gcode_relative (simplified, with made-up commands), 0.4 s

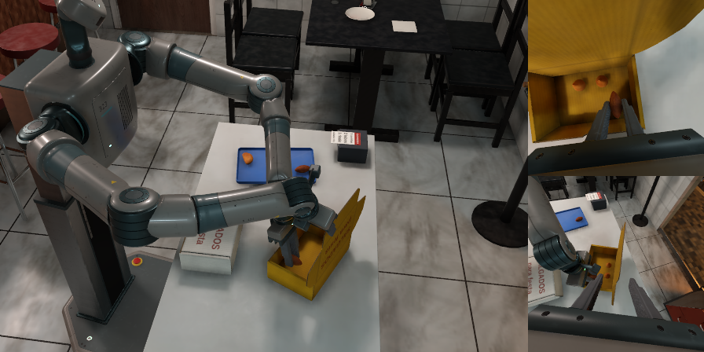R 770 -134 342, 14 51 -85, 96 -27 0, 60. L 684 -51 76, 19 -5 -98, -27 -96 -1, 27. Base. Camera 910 -1072 1371, -22 70 -67, 95 30 0

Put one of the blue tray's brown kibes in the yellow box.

T1 G91 G1 X0.1 Y0.4 Z0.0
T2 G91 G1 X-0.4 Y0.2 Z-35.6 A0.0 B0.0 C0.0 S25.2
